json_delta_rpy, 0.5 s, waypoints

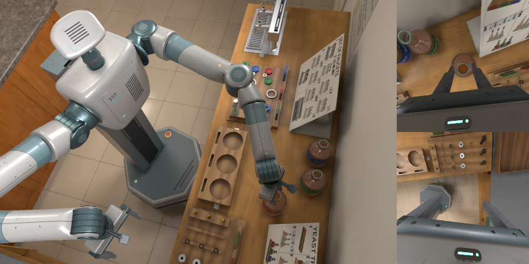R 427 -431 383, 0 0 -100, 0 -100 0, 128. L 787 -14 169, 20 2 -98, 7 -100 0, 54. Base. Camera 819 -334 1345, -34 31 -89, 84 52 -14

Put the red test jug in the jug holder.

{"right": {"position": {"x": -0.1, "y": 0.2, "z": 0.1}, "rotation": {"roll": -0.1, "pitch": -0.1, "yaw": 0.0}}, "left": {"position": {"x": 0.3, "y": -0.3, "z": -11.3}, "rotation": {"roll": -0.1, "pitch": 0.0, "yaw": 0.0}}, "base": {"forward": 0.0, "left": 0.2, "turn_left": 0.0}}
